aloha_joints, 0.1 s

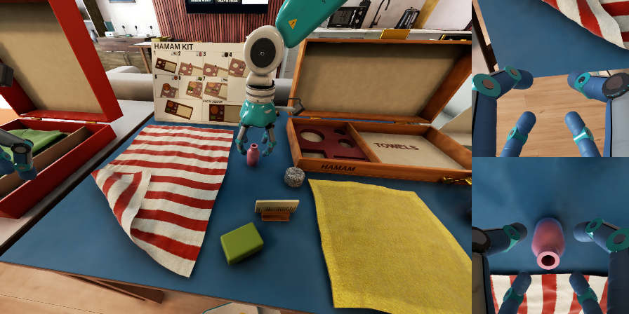R joints 93 32 -119 85 -76 46 129, 471 -150 69, 0 0 -100, -42 91 0, 59, tips 0 -36 123, 36 0 123, 0 36 123, -36 0 123. L joints 108 61 -127 125 -89 46 4, 358 253 169, 0 0 -100, 30 -95 0, 46, tips 0 30 123, 30 0 123, 0 -29 123, -29 0 123. Torso joints 487. Base. Head -14 42. Camera 158 -20 328, 72 -18 -67, -24 -97 0
[1.887, 1.063, -2.210, 2.189, -1.555, 0.809, 0.062, 0.36, 0.000, 0.030, 0.123, 0.030, 0.000, 0.123, 0.000, -0.029, 0.123, -0.029, 0.000, 0.123, 1.621, 0.555, -2.081, 1.486, -1.329, 0.798, 2.244, 0.47, 0.000, -0.036, 0.123, 0.036, 0.000, 0.123, 0.000, 0.036, 0.123, -0.036, 0.000, 0.123, 0.487, 0.000, 0.000, 0.000, -0.243, 0.732]

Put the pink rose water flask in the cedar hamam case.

[1.887, 1.064, -2.210, 2.189, -1.556, 0.808, 0.062, 0.36, 0.000, 0.030, 0.123, 0.030, 0.000, 0.123, 0.000, -0.030, 0.123, -0.030, 0.000, 0.123, 1.582, 0.526, -2.090, 1.444, -1.346, 0.777, 2.241, 0.40, 0.000, -0.032, 0.123, 0.031, 0.000, 0.123, 0.000, 0.031, 0.123, -0.031, 0.000, 0.123, 0.487, 0.000, 0.000, 0.000, -0.242, 0.732]
